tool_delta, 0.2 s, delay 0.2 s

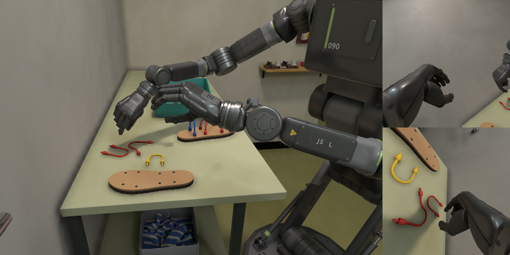R -232 385 801, -46 88 13, -36 -5 -93, 16, tips 15 25 124, 15 68 125, 6 43 75, -10 40 66, -21 39 60. L -59 212 545, -82 49 29, 48 87 -13, 27, tips 15 -25 125, 21 -68 125, 4 -68 125, -12 -68 122, -28 -71 109. Base. Camera 454, 0 42 91, 100 -1 0

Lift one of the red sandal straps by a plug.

R505504512503498494499t500500500i500500500m499500500r500500499l500500500 L500500500500500500499t500500500i500500500m500500500r500500500l500500500
